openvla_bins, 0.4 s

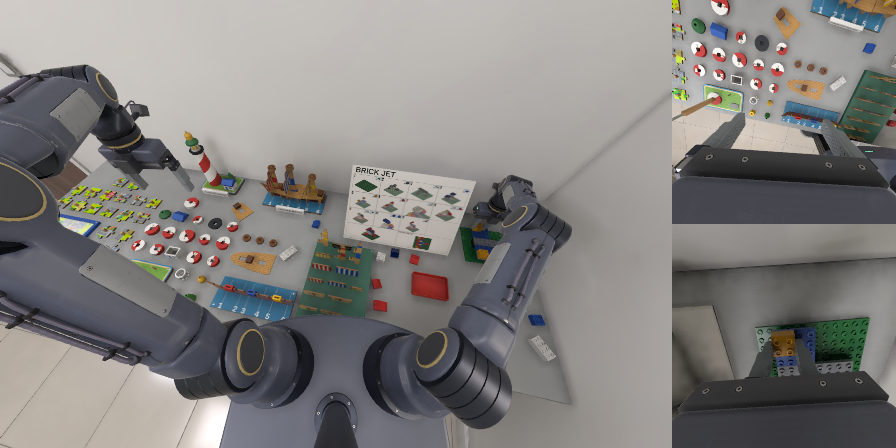R 577 9 905, 0 56 83, 98 14 -10, 31. L -428 -97 561, 0 57 82, 100 5 -3, 110. Base. Camera 805, 0 -56 -83

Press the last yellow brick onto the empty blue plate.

129 125 125 129 129 128 106 129 128 128 128 128 128 255 128 128 128
